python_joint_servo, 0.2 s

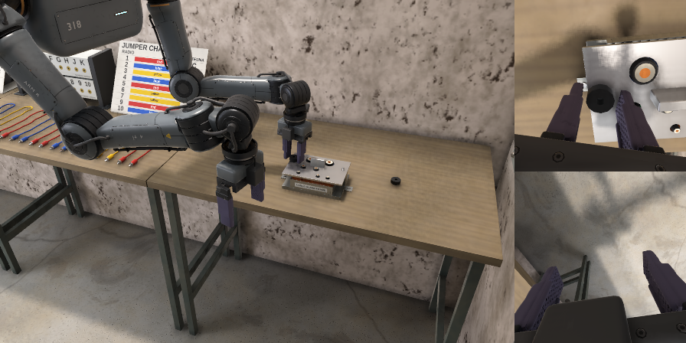R joints 29 -10 -12 78 -7 -109 23, 564 -81 219, 0 0 -100, 0 -100 0, 94. L joints 6 -3 30 90 -52 -97 -70, 423 357 77, 0 0 -100, 100 -2 0, 39. Torso joints 708. Base. Camera 1020 -637 775, -50 67 -55, 81 59 -3
right.servo_j([0.503, -0.170, -0.218, 1.364, -0.128, -1.895, 0.394])
right.gripper.move(0.094)
left.servo_j([0.110, -0.051, 0.529, 1.578, -0.903, -1.694, -1.216])
left.gripper.move(0.039)
torso.move(0.708)
base.move(0.000, 0.000, 0.000)

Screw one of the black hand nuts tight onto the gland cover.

left.servo_j([0.074, -0.044, 0.472, 1.611, -0.689, -1.681, -0.904])
